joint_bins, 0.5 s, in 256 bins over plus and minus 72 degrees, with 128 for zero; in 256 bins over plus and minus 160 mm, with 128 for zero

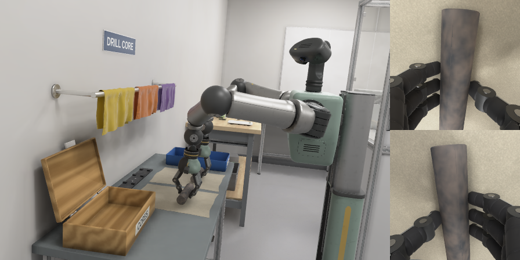R joints 105 27 -118 104 -65 3 -16, 531 -136 39, 8 0 -100, -100 -2 -8, 30, tips 0 -24 145, 23 23 147, 0 23 146, -23 23 146. L joints 102 31 -113 106 -69 1 -15, 517 150 40, 6 0 -100, 100 2 6, 30, tips 0 24 144, 23 -24 147, 0 -24 147, -23 -24 147. Torso joints 697. Base. Camera 209 1459 534, 21 -96 -17, -97 -23 7

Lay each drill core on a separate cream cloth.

127 128 128 128 128 127 128 31 128 128 128 128 128 128 128 128 128 128 128 128 127 128 128 128 129 127 128 31 128 128 128 128 128 128 128 128 128 128 128 128 128 128 128 128
